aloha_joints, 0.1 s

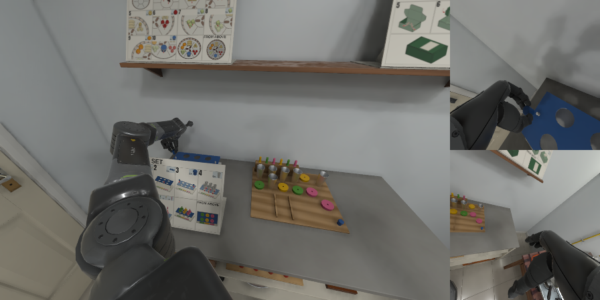R joints 126 50 -63 104 96 -115 55, 351 -234 587, 0 0 -100, 100 0 0, 96, tips 15 -12 123, 21 106 124, 4 106 125, -13 107 122, -28 104 102. L joints 87 82 -113 48 68 -61 86, 278 838 132, 0 0 -100, 26 -96 0, 14, tips 15 -32 124, 24 -61 125, 7 -61 125, -10 -43 56, -22 -42 51. Torso joints 396. Base. Head 50 35. Camera 47 70 665, 52 63 -58, 77 -64 0
[1.511, 1.432, -1.977, 0.845, 1.192, -1.071, 1.493, 0.15, 0.015, -0.032, 0.124, 0.024, -0.061, 0.125, 0.007, -0.061, 0.125, -0.010, -0.043, 0.056, -0.022, -0.042, 0.051, 2.192, 0.879, -1.105, 1.817, 1.676, -2.005, 0.962, 1.00, 0.015, -0.012, 0.123, 0.021, 0.106, 0.124, 0.004, 0.106, 0.125, -0.013, 0.107, 0.122, -0.028, 0.104, 0.102, 0.396, 0.000, 0.000, 0.000, 0.880, 0.619]

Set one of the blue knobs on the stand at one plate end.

[1.503, 1.429, -1.978, 0.841, 1.197, -1.065, 1.496, 0.00, 0.015, -0.044, 0.121, 0.023, -0.058, 0.124, 0.006, -0.054, 0.123, -0.010, -0.043, 0.055, -0.021, -0.042, 0.051, 2.192, 0.878, -1.105, 1.817, 1.676, -2.005, 0.962, 1.00, 0.015, -0.012, 0.123, 0.021, 0.106, 0.124, 0.004, 0.106, 0.125, -0.013, 0.107, 0.122, -0.028, 0.104, 0.102, 0.396, 0.000, 0.000, 0.000, 0.879, 0.619]
